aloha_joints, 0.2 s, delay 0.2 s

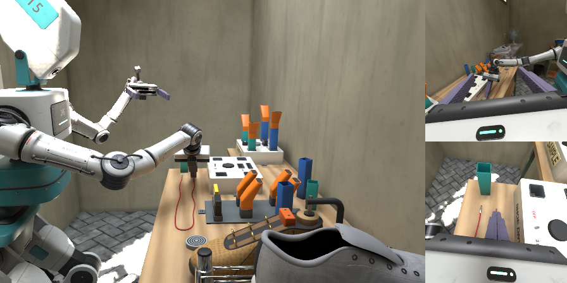R joints 66 4 -54 59 -105 72 -38, 594 106 23, 11 63 -77, 99 -17 0, 0. L joints 33 50 18 101 -58 89 -31, 439 274 322, 32 -94 -15, -94 -33 7, 128. Torso joints 214. Base. Camera 445 -1091 431, 18 96 -22, 98 -18 1
[0.582, 0.877, 0.318, 1.760, -1.010, 1.557, -0.539, 1.00, 1.154, 0.070, -0.946, 1.036, -1.825, 1.249, -0.668, 0.00, 0.214, 0.000, 0.000, 0.000]

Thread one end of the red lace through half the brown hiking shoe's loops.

[0.582, 0.877, 0.317, 1.760, -1.010, 1.557, -0.539, 1.00, 1.175, 0.154, -0.930, 1.187, -1.833, 1.289, -0.533, 0.00, 0.214, 0.000, 0.000, 0.000]
